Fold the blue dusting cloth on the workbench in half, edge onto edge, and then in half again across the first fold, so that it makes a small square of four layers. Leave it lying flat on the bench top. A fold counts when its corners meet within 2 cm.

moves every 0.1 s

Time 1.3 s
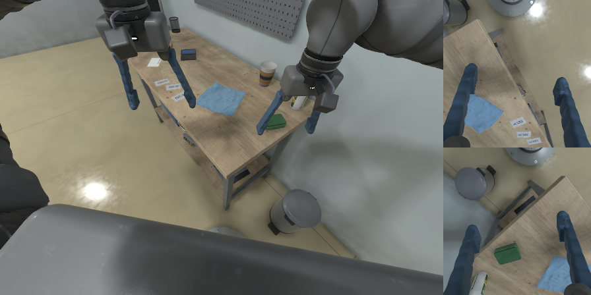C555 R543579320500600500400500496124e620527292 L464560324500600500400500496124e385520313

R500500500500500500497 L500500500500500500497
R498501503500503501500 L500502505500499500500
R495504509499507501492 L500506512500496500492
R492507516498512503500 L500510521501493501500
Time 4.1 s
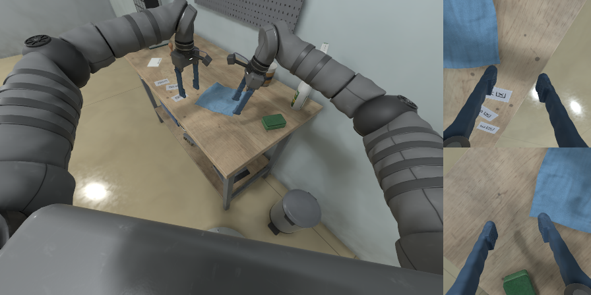C555 R513605379466594507503493600068e590559313 L463601398491599505439498421065e412539332

R487521528497525506495e481523503 L500531534502486501500
R487520528497525505500 L500530533502487501500
R488520527498524505500 L500530532502488501497
R489518524498522504500 L499527528502489501500
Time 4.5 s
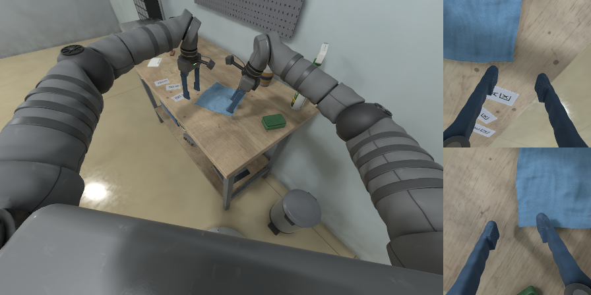C555 R510611387464592512526497597063e584565314 L463609407489599505449499414062e421545335

R490515520498519504500 L499523524502490501500
R493511515499514503500 L500516518502493501500
L500510511
hold
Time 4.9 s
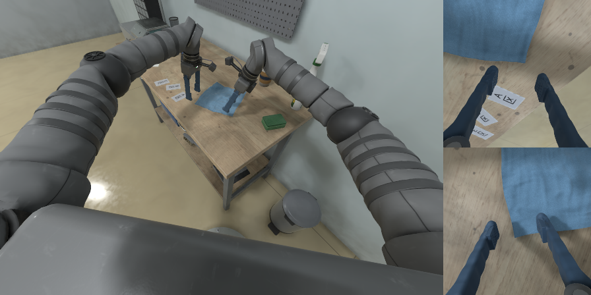C555 R507614392463591517542500591063e580568314 L463615413488599506457500410062e429548337

hold
hold
hold
R504511503500499500472 L504510502500499500473
R506521505500499499463 L508520504500499500464
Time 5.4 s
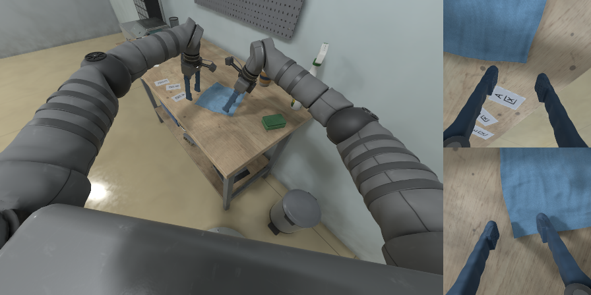C555 R507615393463591518543500590063e580569314 L463616414488599506457500410062e430549337

R507529505 L509529504500498500500
R506531504500499500500 L508530503
R504526502500499500500 L504526502
R502522501 L502521501
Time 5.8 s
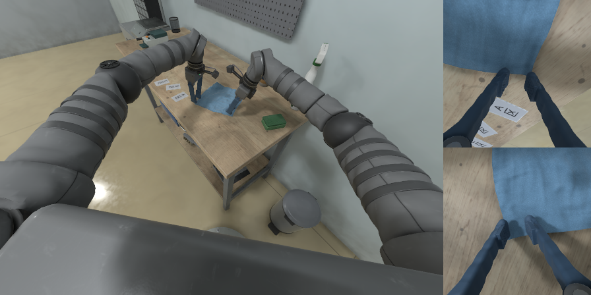C555 R509624394463591517542500591026e579573313 L465624415487599506459500409026e435554337

L501514501
R500507500
hold
L500504500
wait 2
R501504502500500500493 L501504502500500501493
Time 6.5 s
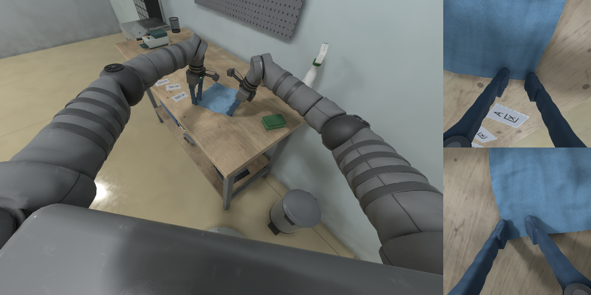C555 R509626394463591517541500591026e579574313 L466627415488599506459500409026e435555337

R502505504499500500490 L502504504500500501490
R503505506499500500490 L503505506500500501490
R504506508 L503505507500500500490
R503506506500500500490 L502505505500500500492
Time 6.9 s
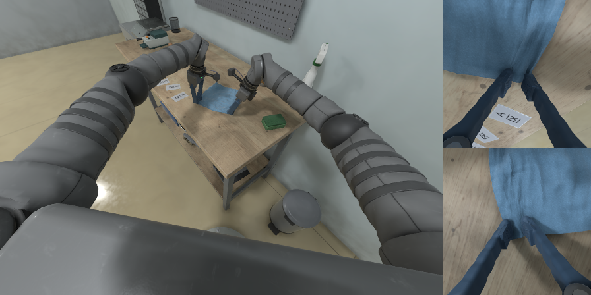C555 R510626396463591516541500591016e578573314 L466627416487599506459500409016e439556338

R502505504500500500492 L501504503500500500492
R501505502500500500494 L500504502500500501492
hold
R500504500500500500495
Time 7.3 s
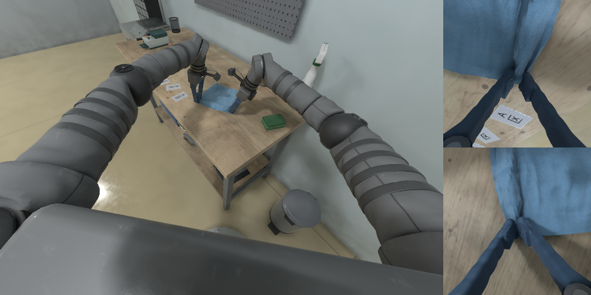C555 R510627396463591517541500591002e577573314 L467627417487599506459500409007e441556338

hold
hold
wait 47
L500501501
hold
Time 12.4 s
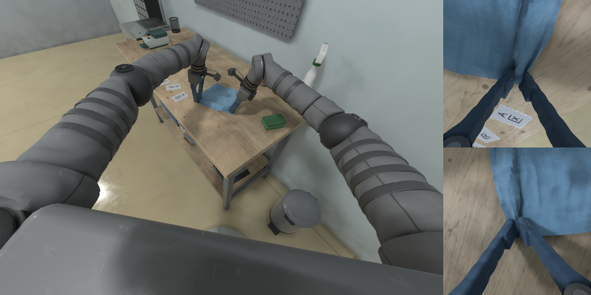C555 R510627396463591517541500591001e577573314 L467627417487599506459500409007e441556338

hold
hold
L500500500
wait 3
L500501501500500500506
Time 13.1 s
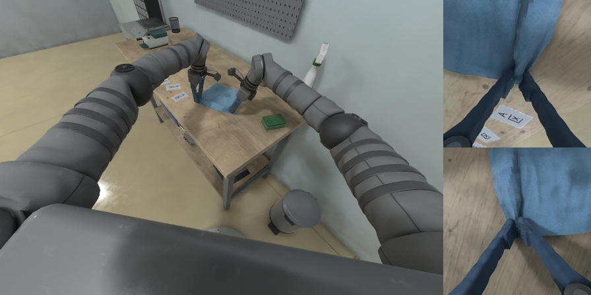C555 R510627396463591517541500591001e577573314 L467627417486599506459500409007e441556338

hold
hold
L500501500
L500501500500500500487
hold
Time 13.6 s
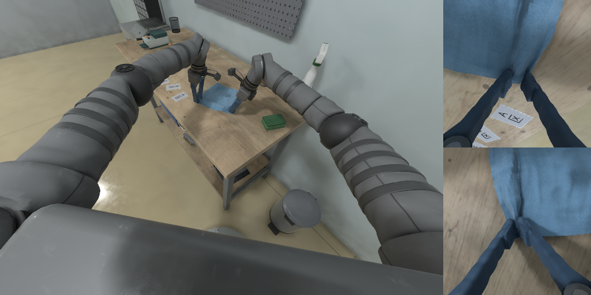C555 R510627396463591517541500591001e577573314 L467627417486599506459500409013e442556338

hold
hold
hold
hold
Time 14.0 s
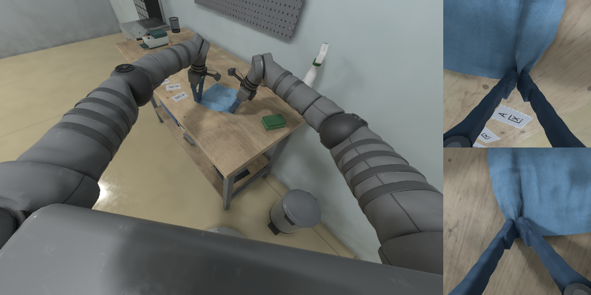C555 R510627396463591517541500591001e577573314 L467627417486599506459500409001e442556338

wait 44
R500502500 L500498500
R501490500 L499489500500501499500
R500476499 L499476500
R499457496 L497459497
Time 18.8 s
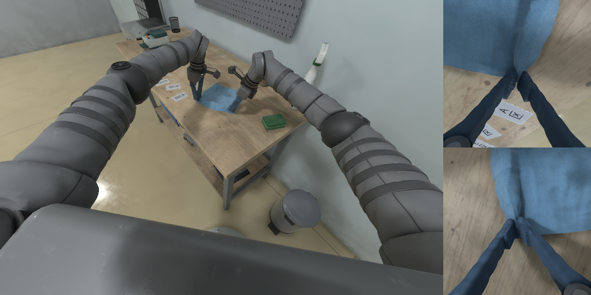C555 R511623396463591517541500591001e578572314 L466623417487599506458500409001e440554337

R497443492501501499500 L496445493502500498500
R494435485503501498500 L492436485504500497500
R491432478505500497500 L488433478505500497500
R488431472507500497500e518471499 L486431472506500497500
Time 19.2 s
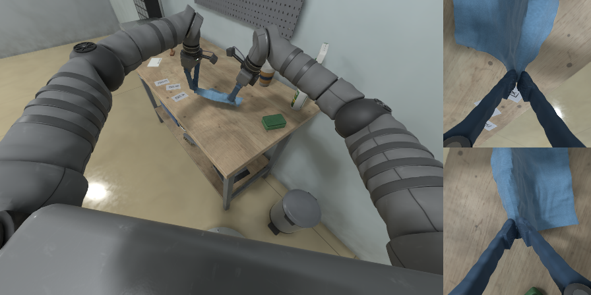C555 R509606393464591520542497591001e582563315 L465607414489599510458504409001e428544337

R487432469507500497500e515470499 L486431470507500497500
R487432469507500497500e511467499 L485431469507500496500
R488436472507500496500e507465500 L486435472507500496500
R495456487508500496500 L493456487507500496500
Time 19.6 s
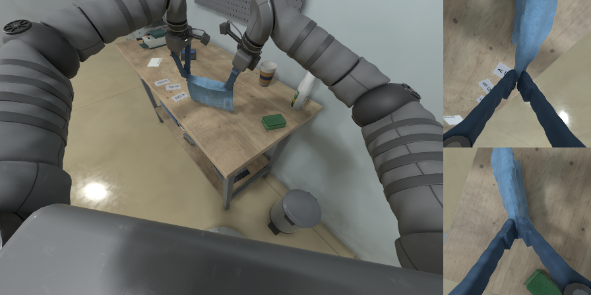C555 R505583383468590528542487590001e586553314 L460584404493598519458514410001e411533331

R504482505508500496500 L502482506508500496500
R513512525508500496500 L512512526508500496500
R519533539508500496500 L518533540508500496500e518530511
R522546546508500496500 L521545547508500496500
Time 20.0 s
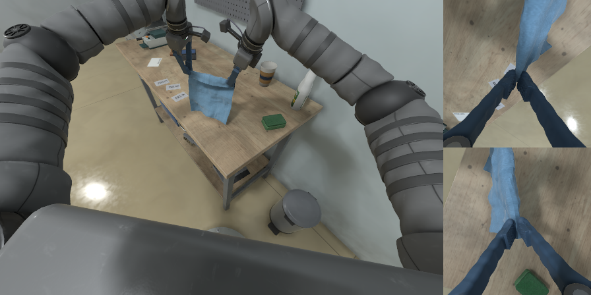C555 R507584388471589535541478589001e587552314 L463584409497597526459522412001e410535331

R523552550508500496500 L523552550508500496500
R524554551508500496500 L523554551508500497500
R524555550508500497500 L523554551508500497500
R523555547507500497500 L521554547507500497500
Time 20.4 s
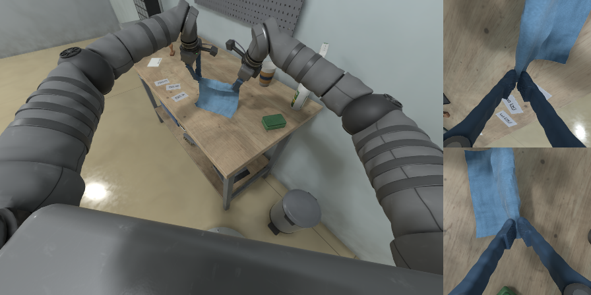C555 R515601405475587542540470587001e584560315 L470602426501594533460531414001e421546335

R519552539 L518551538
R506540513497500501500 L505540513498500502500
R494526486489500505500e494513499 L493526486490500505500
R486516468484500508500e497509499 L485515469484500508500
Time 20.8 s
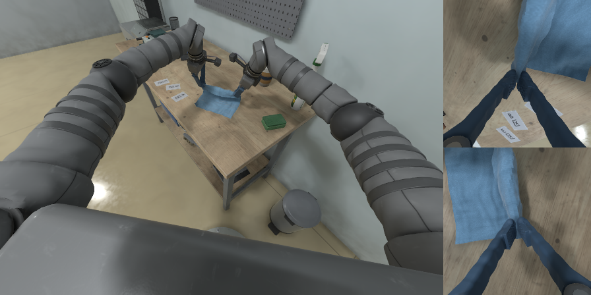C555 R516613408473588539540474588001e580566314 L472614430499595530459527413001e432553337

R484511463482500508500 L482511463482500508500
R486511468484500507500 L485510468484500508500
R489508475487500506500 L488509474487499506500
R492505483491500504500 L492506483491499504500
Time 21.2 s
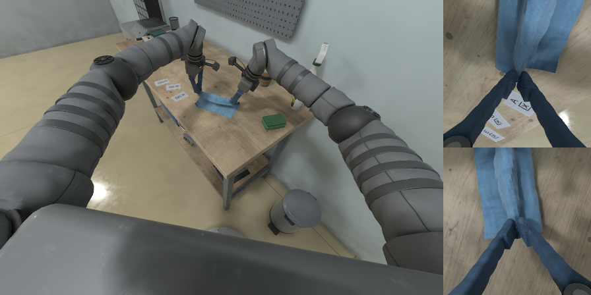C555 R512616399467591524542491591001e580568314 L468617420492599514458510410001e433551337

R496503491
hold
hold
hold
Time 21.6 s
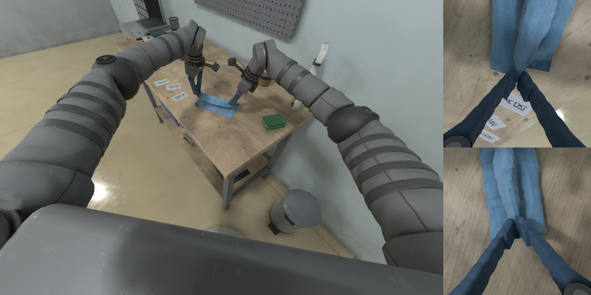C555 R511617397465591521542494591001e580568314 L467617419491599511459506409001e434551337

hold
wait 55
R496502488498502501500 L496502489498502502500
R491505476497503502500 L492505478497504503500
R488511467496504502500 L490511470495505504500
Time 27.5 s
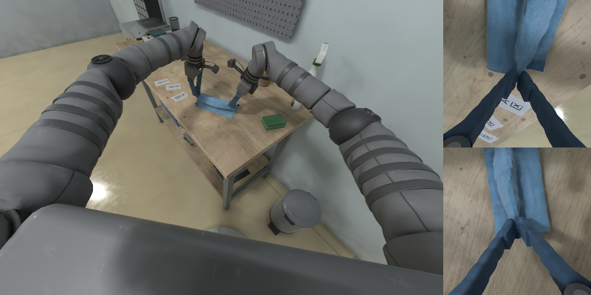C555 R510617394465591521543496590001e581569314 L466618415489599510457504410001e432550337

R488516467496504502500 L490518471495504503500
R491522476496503502500 L493523479496503502500
R495524486 L496525488
R498520494 L498519495
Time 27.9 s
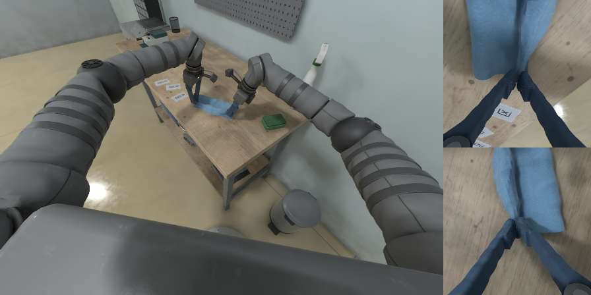C555 R507624386464591519546500589001e585574311 L464625409487599506454500411001e425553336

hold
hold
hold
hold
R500500500
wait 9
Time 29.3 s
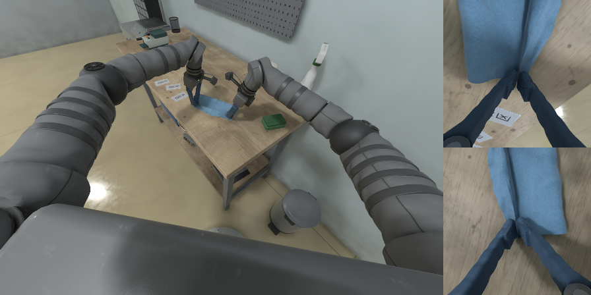C555 R507626386464591518546500589001e585576311 L464626409487599506453499411001e425554336

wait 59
R500499500500500500514 L499499500500500500514
R500498500500500500517 L499498500500500500517
R500496500 L500496500
R501492500500500500533 L500493500500499500519
R501480499 L501483500501495498500e496495499
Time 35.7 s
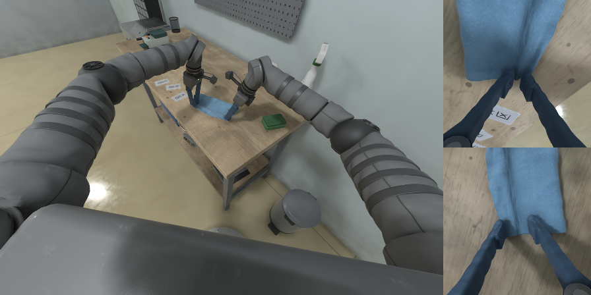C555 R507624386464591519546500589035e585575311 L464625409487599506454499411020e425554336

R504468497500500500506 L501473500501490497512e493491499
R514461489e518485498 L503468499502484495500
R526461481500500500503 L506469499502480493500
R538465473 L511479498502477492500
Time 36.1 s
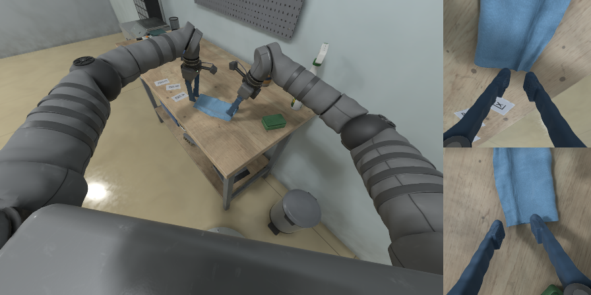C555 R512613383464591519546500589044e589571311 L465616409492599506469504405022e423551336

R545470468500500500503 L516488499503475492503
R548472466 L518495498503475491500
R548474465 L519498498503475491500
R545476467 L519499498503475491500
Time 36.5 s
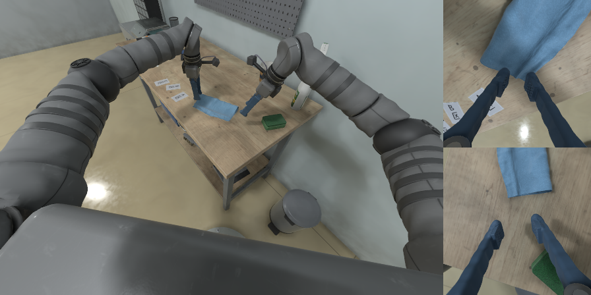C555 R526604373464591520547499588047e605568304 L470614408499600508496508400025e421552336

R540479471499499500503 L519500499502475491503
R533483476 L519500499502474492500
R526487481 L519500498502474491500
R517491487 L520500498503475491500
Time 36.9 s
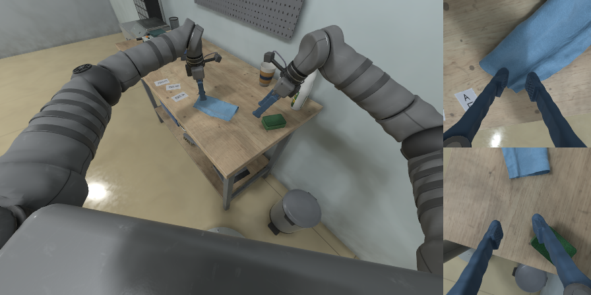C555 R537599366463591519546500589050e616565297 L476614408505599511524510403028e421555335

L519499499503475491503
L519500499503475491500
L519500499503475491500
L520500499503475492500e500517498
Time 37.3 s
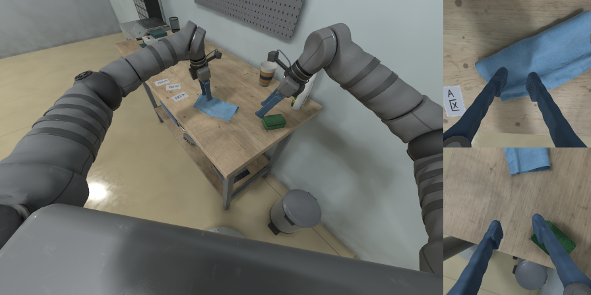C555 R538598364464591519546500589050e618565296 L482614407511598517549509413031e419558335

L519500499503475492504
L520500498503475491500
L519500498503474491500
L519499498503474491500
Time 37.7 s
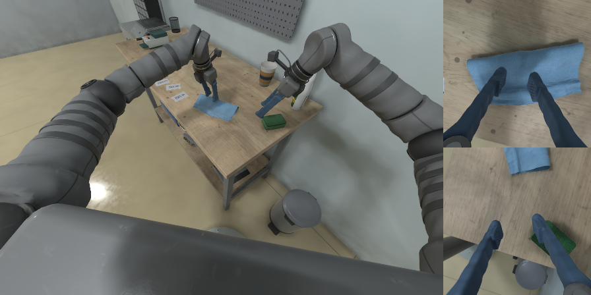C555 R538598364464591519546500589050e618565296 L488614407514596523571507430035e420563334

L519499499503475491500
L518499499502477492500e502504500
L515500499502480493503e501498501
L510500500501486495500e500495501
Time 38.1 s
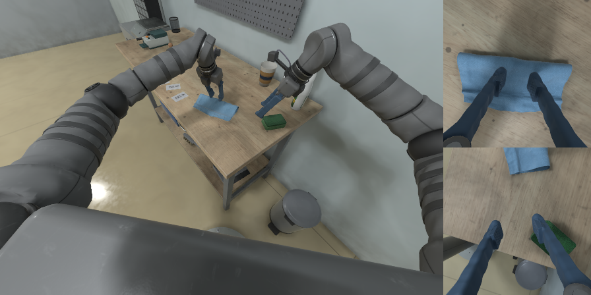C555 R538598364464591519546500589050e618565296 L493614406515594529586502449035e420566334

L506500500501492497500
L502500500
hold
hold
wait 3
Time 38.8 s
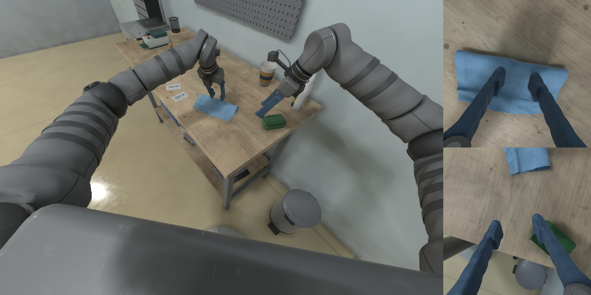C555 R538598364464591519546500589050e618565296 L494613406516594530589500454038e420565334

L497511496
L494521492500501500500
L492530491
L493532492
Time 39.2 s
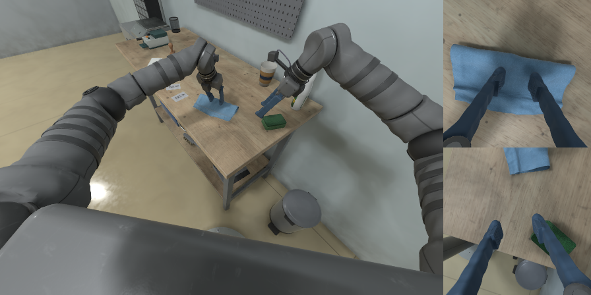C555 R538598364464591519546500589050e618565296 L492619405516594530588500453038e418568333

L496529495500501500500
L498523498
L499515499
hold
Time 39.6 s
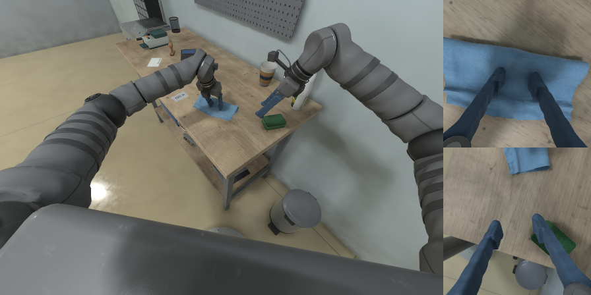C555 R538598364464591519546500589050e618565296 L492626404516594530588500453038e417572332

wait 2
L502504499500500500490
L503505498499500500490
L505505497499500500490
L507506496
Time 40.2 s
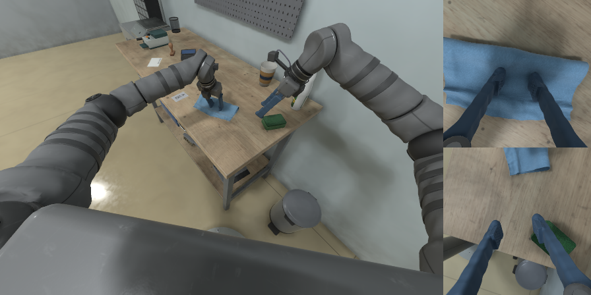C555 R538598364464591519546500589050e618565296 L493626403516594530588500453032e417572332

L508506495
L508506495500501500490
L506507496500501500490
L504506497500500500491
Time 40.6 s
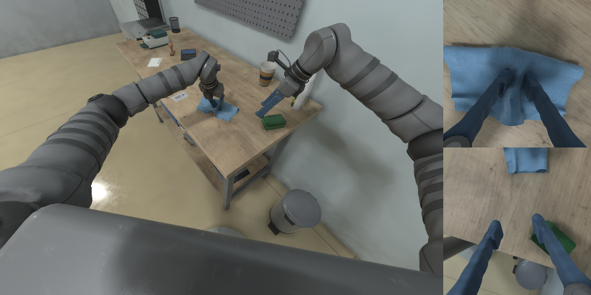C555 R538598364464591519546500589050e618565296 L494627402516594530588500452013e418572332

L502506498499500500491
L501505499499500500495
hold
hold
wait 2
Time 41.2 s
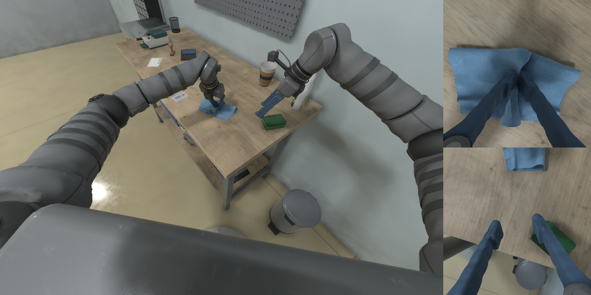C555 R538598364464591519546500589050e618565296 L495627402516594530588500452003e418573332

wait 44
L502491495
L505477491
L509459486500500498500
L512446482499500497500
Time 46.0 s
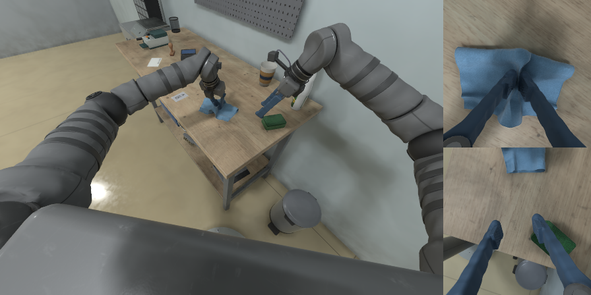C555 R538598364464591519546500589050e618565296 L496624400516594530588500452003e418570332

L516440479498500495500
L518440476496500494500e500476504
L514450478494500490500
L507464484492500487500
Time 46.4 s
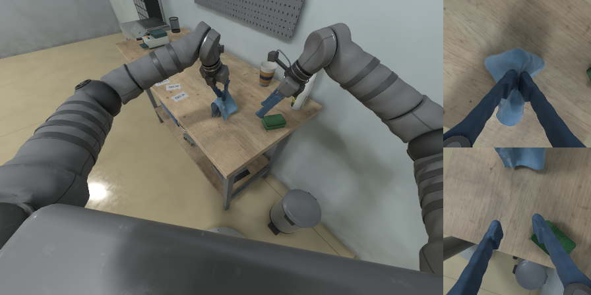C555 R538598364464591519546500589050e618565296 L500606394521594528588494452003e417563334

L492490496490500483500
L478513507489500480500
L466532517488500478500
L459540522488500478500
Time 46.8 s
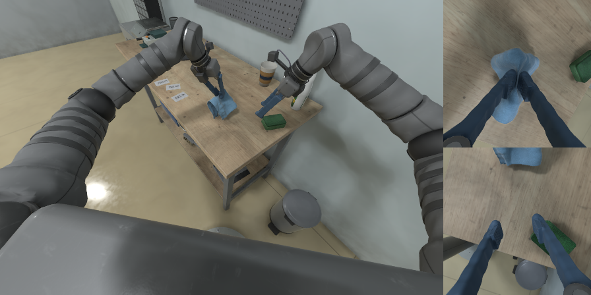C555 R538598364464591519546500589050e618565296 L497604394540590517584471454003e410569330

L455542525488500478500
L453540526489500479500
L450535527490499480500
L450529527492499483500
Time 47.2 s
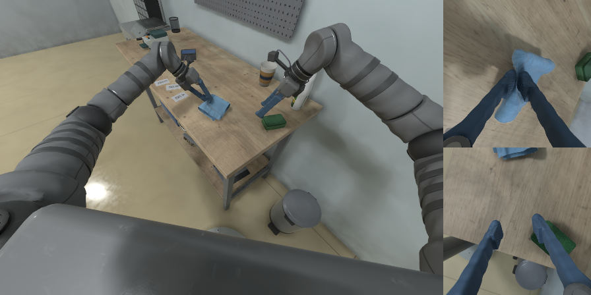C555 R538598364464591519546500589050e618565296 L483616401559580506575448459003e405578325

L453521525494499486500
L461514521496500490500
L473508515
hold
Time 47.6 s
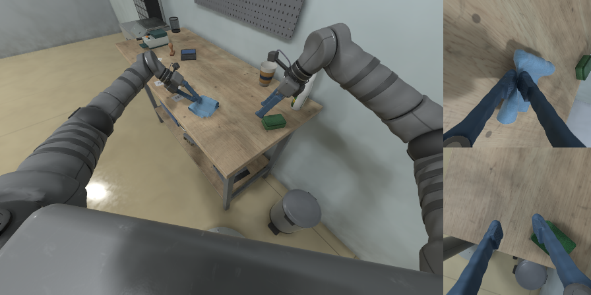C555 R538598364464591519546500589050e618565296 L470622408569572501567436463003e406578326

hold
hold
hold
hold
L500500500500500500517
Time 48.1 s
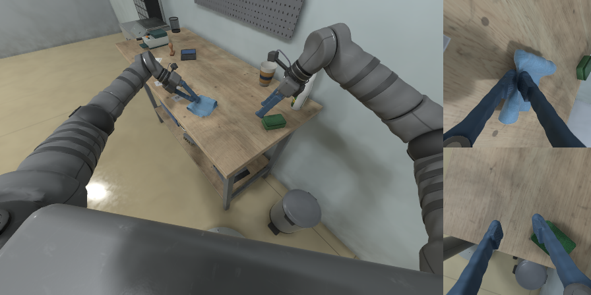C555 R538598364464591519546500589050e618565296 L468622409570572501567436463003e406578326

hold
hold
hold
L499499501499500500505
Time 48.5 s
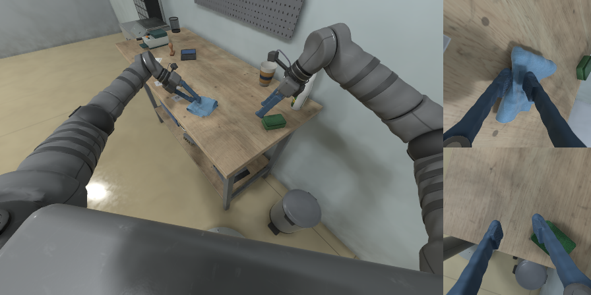C555 R538598364464591519546500589050e618565296 L468622409570572501567436463024e406578326

L491494505
L483487509499499501504
L482480509498496505500
L486475505495492510505
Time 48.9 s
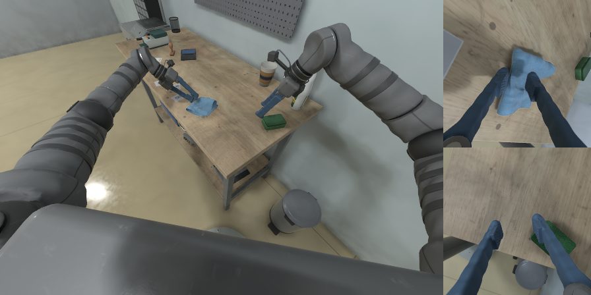C555 R538598364464591519546500589050e618565296 L464619411568573502569436466033e407574327

L492471501492488515500
L496470498491486517500
L501477492490485519500
L506485486490485519504e500486503
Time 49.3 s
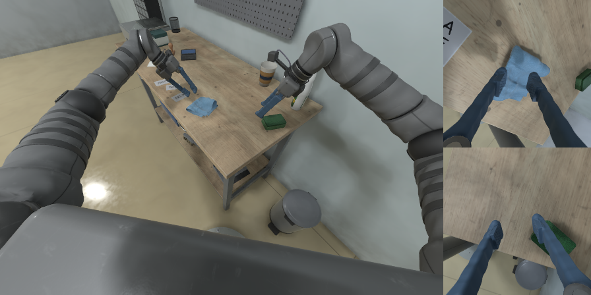C555 R538598364464591519546500589050e618565296 L463610410554584503583447482038e405567329

L511496478489485519500
L515503473489485519500
L517508471490485518500
L518510470490486518504
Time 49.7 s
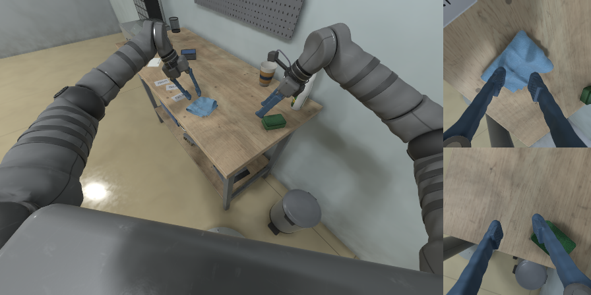C555 R538598364464591519546500589050e618565296 L467610403538592501592462499038e406565329

L519511469490486518500
L519511469489486519500
L519510469489486519500
L518509470490486518503
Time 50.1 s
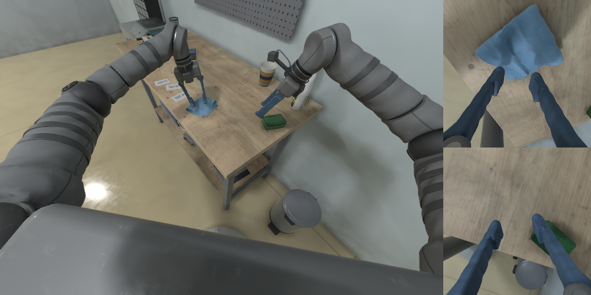C555 R538598364464591519546500589050e618565296 L473614393517598493597484519045e410563331

L515508473491487516500
L513507477492489513500
L509505485495493509500
hold
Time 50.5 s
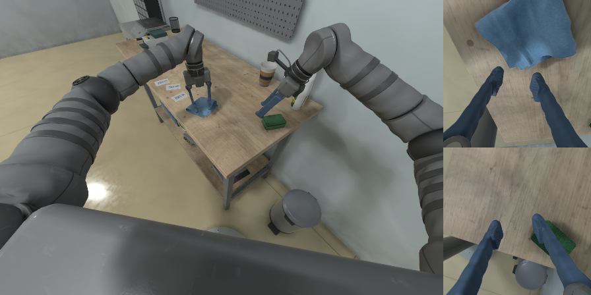C555 R538598364464591519546500589050e618564296 L477616387506599488595498530045e417561334

hold
hold
hold
L503508500499494500495
